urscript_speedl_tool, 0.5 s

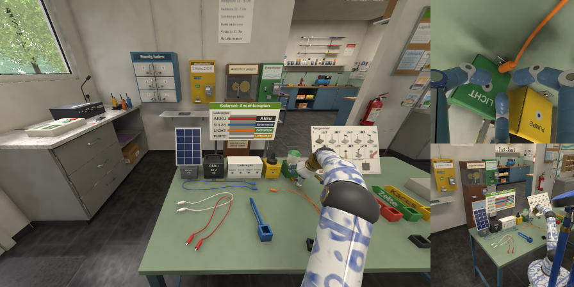R 453 526 639, -1 86 52, -99 7 -14, 30, tips 0 -23 133, 20 12 133, -20 11 133. Base. Camera 1331, 0 45 90, 100 0 0

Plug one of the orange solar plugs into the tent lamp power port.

speedl(in_tool([0.010, 0.003, -0.005, 0.00, 0.00, 0.00]), a=5)
rq_move(202)
set_thumb([0.000, 0.000, 0.000])
set_index([0.000, 0.000, 0.000])
set_middle([0.000, 0.000, 0.000])
set_base([0.000, 0.000, 0.000])
